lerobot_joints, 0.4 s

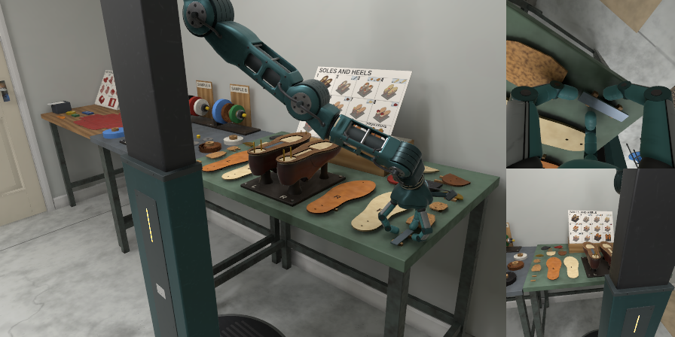R joints 71 46 23 44 -64 87, 315 -468 6, 0 1 -100, -100 -6 0, 42, tips 0 -30 137, 25 15 137, -25 15 136. Torso joints 761. Base. Camera -562 -878 553, 61 71 -35, 74 -67 -6
{"j1.pos": 70.9, "j2.pos": 46.2, "j3.pos": 22.5, "j4.pos": 43.6, "j5.pos": -64.3, "j6.pos": 87.4, "grip.pos": 28, "thumb_x.pos": 0.0, "thumb_y.pos": -29.5, "thumb_z.pos": 136.6, "index_x.pos": 25.5, "index_y.pos": 14.7, "index_z.pos": 136.6, "middle_x.pos": -25.2, "middle_y.pos": 14.5, "middle_z.pos": 136.0, "t1.pos": 761.3, "forward.pos": 0.0, "left.pos": 0.0, "turn_left.pos": 0.0}

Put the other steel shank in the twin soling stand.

{"j1.pos": 70.9, "j2.pos": 46.1, "j3.pos": 22.6, "j4.pos": 43.6, "j5.pos": -64.3, "j6.pos": 87.4, "grip.pos": 21, "thumb_x.pos": 0.0, "thumb_y.pos": -23.5, "thumb_z.pos": 136.6, "index_x.pos": 21.5, "index_y.pos": 11.7, "index_z.pos": 136.6, "middle_x.pos": -21.2, "middle_y.pos": 12.6, "middle_z.pos": 137.0, "t1.pos": 761.3, "forward.pos": -0.2, "left.pos": 0.0, "turn_left.pos": 0.0}
